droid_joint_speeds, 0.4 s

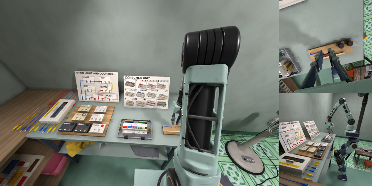R joints -5 28 -24 120 15 39 -28, 405 -110 81, -8 -1 -100, -2 -100 1, 21. Torso joints 351. Base. Camera 5 138 696, 76 4 -65, 5 -100 0

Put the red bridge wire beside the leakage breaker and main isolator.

[-0.55, -0.37, -0.02, 0.09, -0.19, 0.19, 0.66, 0.93, 0.000, 0.000, 0.000, 0.000]
